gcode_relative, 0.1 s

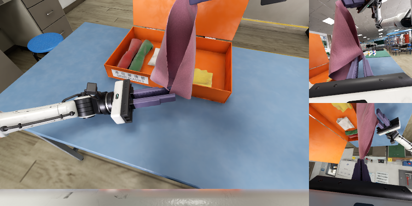R 435 -75 366, 66 61 -44, -68 73 0, 2. L 402 -47 134, 6 -99 16, -100 -6 0, 16. Base. Head 0 55. Camera 142 0 460, 57 0 -82, 0 -100 0

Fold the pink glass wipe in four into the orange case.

T1 G91 G1 X0.0 Y0.0 Z0.0 A0.0 B0.0 C0.0 S0.0
T2 G91 G1 X0.0 Y0.0 Z0.0 A0.0 B0.0 C0.0 S3.1
